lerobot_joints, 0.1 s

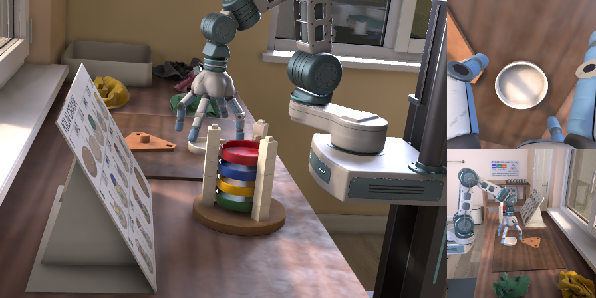R joints 52 -71 4 125 0 51 -136, 444 -37 60, 0 0 -100, -90 43 0, 144, tips 0 -81 158, 124 0 138, 0 82 158, -124 0 138. Torso joints 465. Camera 650 1476 509, -15 -94 -31, -99 13 9
{"j1.pos": 52.2, "j2.pos": -70.7, "j3.pos": 3.9, "j4.pos": 125.4, "j5.pos": 0.1, "j6.pos": 50.9, "j7.pos": -135.9, "grip.pos": 90, "thumb_x.pos": 0.0, "thumb_y.pos": -81.2, "thumb_z.pos": 157.9, "index_x.pos": 124.3, "index_y.pos": 0.0, "index_z.pos": 137.9, "middle_x.pos": 0.0, "middle_y.pos": 82.0, "middle_z.pos": 158.0, "ring_x.pos": -123.9, "ring_y.pos": 0.0, "ring_z.pos": 138.2, "t1.pos": 464.7}

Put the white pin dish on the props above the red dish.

{"j1.pos": 52.1, "j2.pos": -70.6, "j3.pos": 6.8, "j4.pos": 127.3, "j5.pos": 0.2, "j6.pos": 46.0, "j7.pos": -135.9, "grip.pos": 78, "thumb_x.pos": 0.0, "thumb_y.pos": -70.1, "thumb_z.pos": 157.4, "index_x.pos": 124.0, "index_y.pos": 0.0, "index_z.pos": 138.2, "middle_x.pos": 0.0, "middle_y.pos": 71.5, "middle_z.pos": 157.5, "ring_x.pos": -124.0, "ring_y.pos": 0.0, "ring_z.pos": 138.1, "t1.pos": 464.7}
